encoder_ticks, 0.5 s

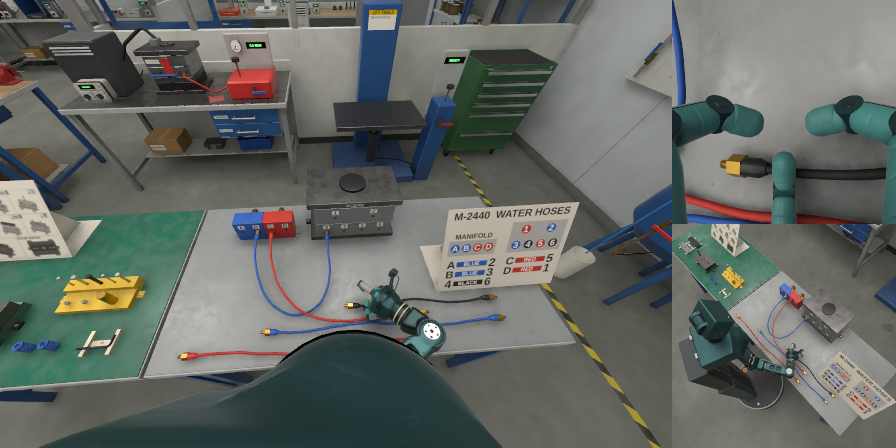R joints 41 -4 99 82 -100 78, 416 -20 32, 49 47 -74, -23 -74 -63, 34, tips 0 -25 136, 22 13 136, -22 13 137. Torso joints 728. Base. Camera 104 17 767, 61 14 -78, 22 -98 0
2516,2004,3173,2975,910,2941,34,0,-25,136,22,13,136,-22,13,137,728,0,0,2048

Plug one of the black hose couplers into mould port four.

2466,2033,3124,2965,963,2926,34,0,-25,136,22,13,137,-22,12,137,727,0,0,2048
